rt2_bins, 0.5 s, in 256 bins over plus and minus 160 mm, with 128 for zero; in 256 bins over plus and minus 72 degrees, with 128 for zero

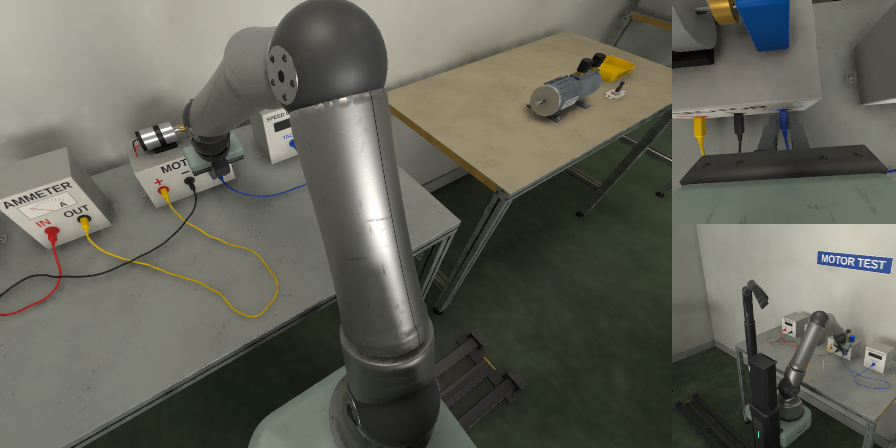R 640 45 906, 47 1 -88, 1 -100 0, 16. Base. Camera -3 110 1424, 54 -33 -78, -52 -85 0

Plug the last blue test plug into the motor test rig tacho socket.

0 119 128 143 128 128 128 191 128 128 128
